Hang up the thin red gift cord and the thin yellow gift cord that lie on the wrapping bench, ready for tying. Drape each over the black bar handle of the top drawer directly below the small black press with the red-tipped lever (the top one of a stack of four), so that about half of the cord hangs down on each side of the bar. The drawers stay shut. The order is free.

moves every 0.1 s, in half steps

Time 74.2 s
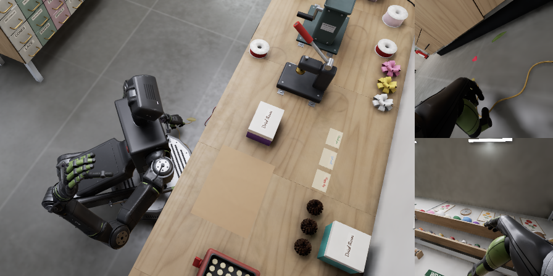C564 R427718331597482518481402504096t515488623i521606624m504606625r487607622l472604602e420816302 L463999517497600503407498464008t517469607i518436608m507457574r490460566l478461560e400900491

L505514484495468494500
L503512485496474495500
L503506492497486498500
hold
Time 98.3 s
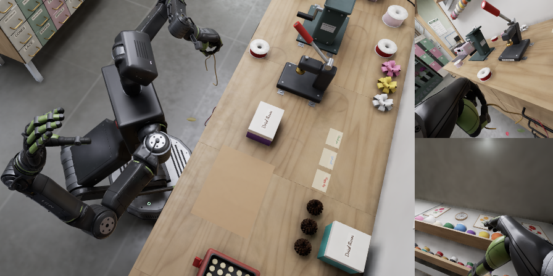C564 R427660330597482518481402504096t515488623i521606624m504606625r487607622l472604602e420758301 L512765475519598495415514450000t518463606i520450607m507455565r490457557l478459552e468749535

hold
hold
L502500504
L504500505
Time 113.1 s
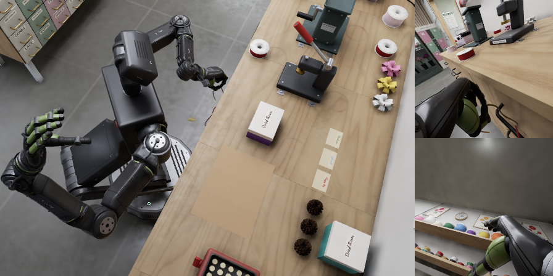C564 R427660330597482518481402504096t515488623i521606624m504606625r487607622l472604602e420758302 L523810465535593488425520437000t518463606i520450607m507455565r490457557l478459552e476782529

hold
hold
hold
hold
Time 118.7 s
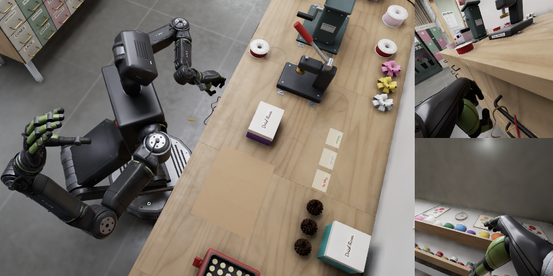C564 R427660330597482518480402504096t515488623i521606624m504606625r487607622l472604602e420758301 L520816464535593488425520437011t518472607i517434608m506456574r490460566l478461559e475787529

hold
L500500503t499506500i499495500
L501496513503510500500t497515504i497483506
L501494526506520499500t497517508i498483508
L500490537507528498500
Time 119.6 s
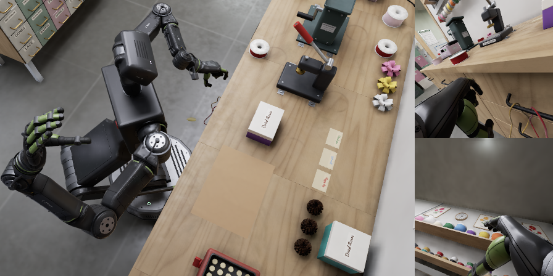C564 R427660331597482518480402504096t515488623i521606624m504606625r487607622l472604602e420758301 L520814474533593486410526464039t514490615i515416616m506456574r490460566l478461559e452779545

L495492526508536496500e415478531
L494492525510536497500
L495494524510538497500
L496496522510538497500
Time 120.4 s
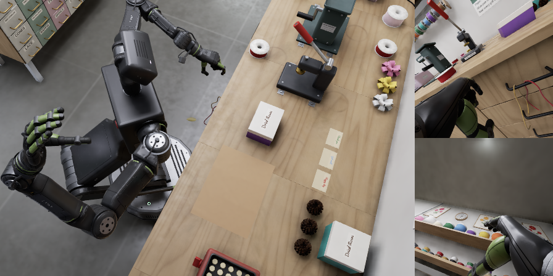C564 R427660331597482518480402504096t515488623i521606624m504606625r487607622l472604602e420758301 L516811484529594481407532520040t515491615i515416616m506456574r490460566l478461559e425771551

L494496518510538497500
L493496517510538497500
L494496518510536497500
L495496516510536497500
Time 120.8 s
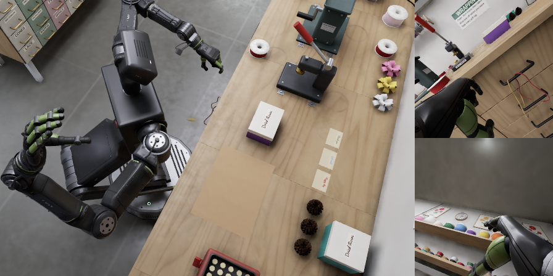C564 R427660331597482518480402504096t515488623i521606624m504606625r487607622l472604602e420758301 L515810488526595481419532549040t515491615i515416616m506456574r490460566l478461559e421768551

L494496515511538498500
L494496515511538498500
L494496515510538497500
L494496515510536497500
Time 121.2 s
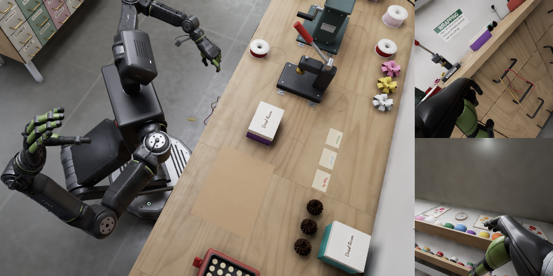C564 R427660331597482518481402504096t515488623i521606624m504606625r487607622l472604602e420758301 L513810492522596481436529572040t515491615i515416616m506456574r490460566l478461559e422768551

L495496514510534497500
L496496512507528498500
L497498508504520498500
L499498504503510500500
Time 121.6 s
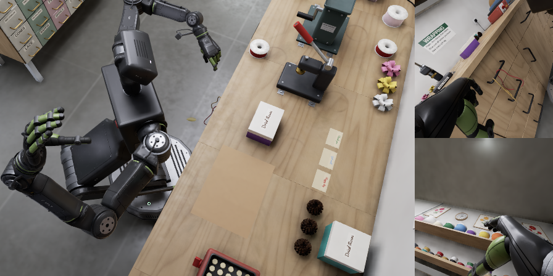C564 R427660331597482518481402504096t515488623i521606624m504606625r487607622l472604602e420758301 L512809494521596481453526584040t515491615i515416616m506456574r490460566l478461559e424769551

hold
hold
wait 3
L501500498
hold
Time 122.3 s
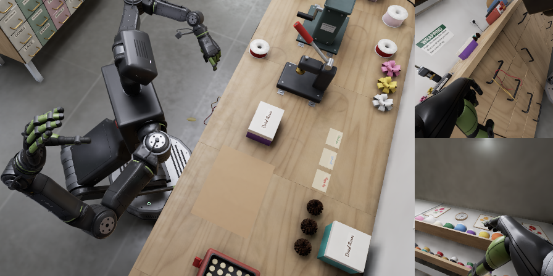C564 R427660331597482518480402504096t515488623i521606624m504606625r487607622l472604602e420758301 L511809494520596482454526585040t515491615i515416616m506456574r490460566l478461559e424769551

hold
hold
hold
L503500500
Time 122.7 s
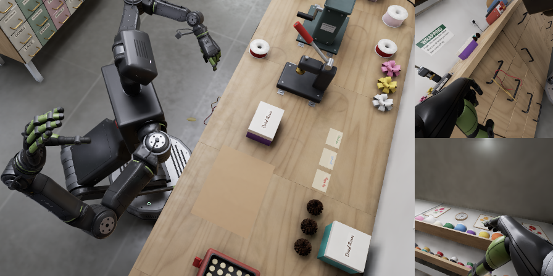C564 R427660331597482518480402504096t515488623i521606624m504606625r487607622l472604602e420758301 L511809494520596482454526585040t515491615i515416616m506456574r490460566l478461559e424769551

hold
hold
hold
hold
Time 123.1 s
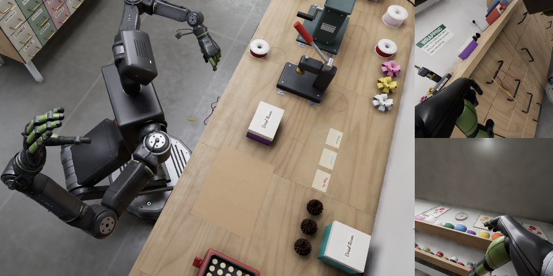C564 R427660331597482518480402504096t515488623i521606624m504606625r487607622l472604602e420758301 L512809494520596482454526585040t515491615i515416616m506456574r490460566l478461559e424769551

done
